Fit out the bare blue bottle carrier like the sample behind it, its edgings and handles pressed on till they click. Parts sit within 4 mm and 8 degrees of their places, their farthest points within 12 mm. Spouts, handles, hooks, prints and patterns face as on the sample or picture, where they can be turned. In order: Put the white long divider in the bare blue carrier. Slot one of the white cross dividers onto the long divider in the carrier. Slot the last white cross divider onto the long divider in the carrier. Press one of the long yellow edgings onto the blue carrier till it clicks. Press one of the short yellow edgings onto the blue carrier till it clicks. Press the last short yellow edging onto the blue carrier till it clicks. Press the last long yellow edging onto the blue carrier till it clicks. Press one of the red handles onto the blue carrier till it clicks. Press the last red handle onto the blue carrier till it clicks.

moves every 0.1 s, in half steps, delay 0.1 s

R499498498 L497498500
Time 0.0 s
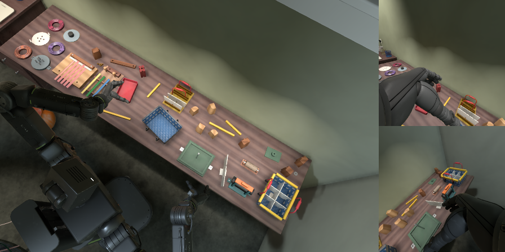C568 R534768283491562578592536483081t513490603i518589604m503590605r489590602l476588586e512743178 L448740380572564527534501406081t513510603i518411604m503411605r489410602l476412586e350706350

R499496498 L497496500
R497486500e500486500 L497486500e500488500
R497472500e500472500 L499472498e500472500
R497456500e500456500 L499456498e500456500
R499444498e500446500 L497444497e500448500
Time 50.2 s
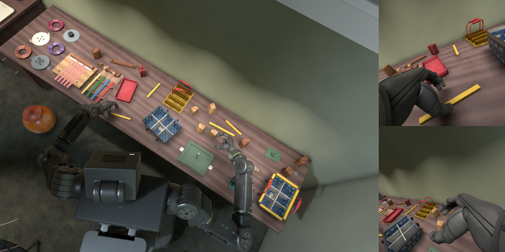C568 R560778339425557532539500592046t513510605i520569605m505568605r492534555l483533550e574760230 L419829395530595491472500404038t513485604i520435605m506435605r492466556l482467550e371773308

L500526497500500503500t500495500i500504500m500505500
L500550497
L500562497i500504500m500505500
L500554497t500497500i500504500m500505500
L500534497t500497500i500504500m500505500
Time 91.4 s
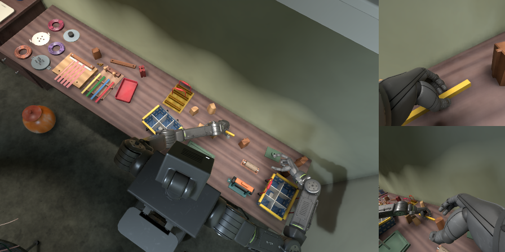C568 R632778314422557524529500596046t513510605i520569606m505569606r492534555l482533550e618751220 L588840376528595486453500411014t513474605i520447605m505447605r492466555l482467550e496777338

Lt500495500i500505500m500505500
Lt500495500i500505500m500505500
Lt500498500i500502500m500501500
Lt501493498i500502499m500502499l500500499
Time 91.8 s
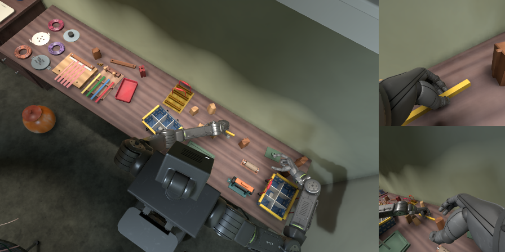C568 R632778314422557524529500596046t513510605i520569606m505569606r492534555l482533550e618751220 L588840376528595486453500411009t512472606i520450606m505450606r492466555l482467550e496777338

Lt501488496i499504498m500504497r500500498l500500498
Lt501486495i499505498m500506497l501500498
Li499506498r500500497l501500498
Lt501487496i499507498m500508497l501499498
Lr500500498
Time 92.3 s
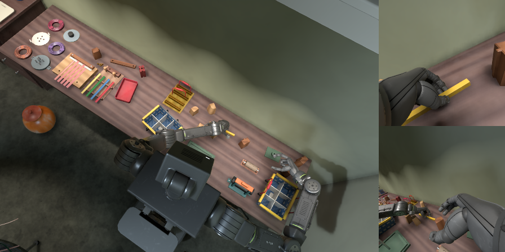C568 R632778314422557524529500596046t513510605i520569606m505569606r492534555l482533550e618751220 L588840376528595486454500411007t513470605i520450605m505450606r492466553l483467548e496777338

L496492498r500500498l500500498
L496468498
L492440499500502500500t501486495m499507497r500500498l500500498e477498522
L478408502500506500500
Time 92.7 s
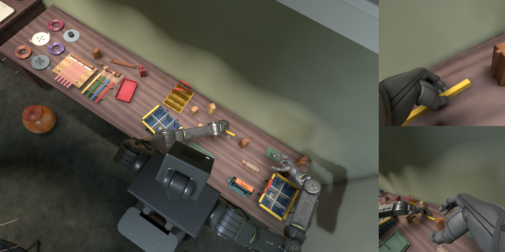C568 R632778314422557524529500596046t513510605i520569606m505569606r492534555l482533550e618751220 L588837376528595486454500411007t513470605i520451605m506451606r492466551l482467546e494778339

L461390504498508501500r500500498l500499498
L435386507498510501500
L415392508498510501500
L396408509500512500500r500499499l500499499
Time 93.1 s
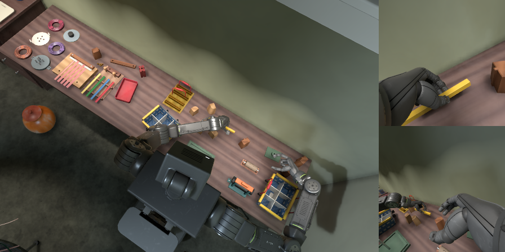C568 R632778314422557524529500596046t513510605i520569606m505569606r492534555l482533550e618751220 L581820377526595485450500413007t513470605i520451606m505451606r492466549l482466544e481778346

L382422512500512500500e386486541
L372438513498512501500
L367450515498510501500
L362462516498510501500r500499499
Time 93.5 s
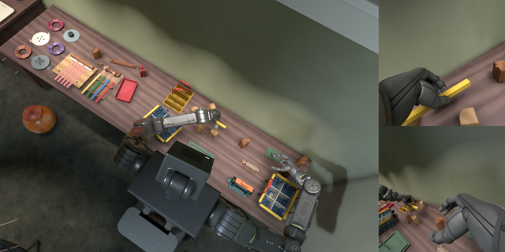C568 R632778314422557524529500596046t513510605i520569606m505569606r492534555l482533550e618751220 L562807379525595483444500417007t513470605i520451606m505451606r492465548l482465543e461775352

L359472516498510501500
L358482514498510501500
L358492514498510501500
L358504517498510501500
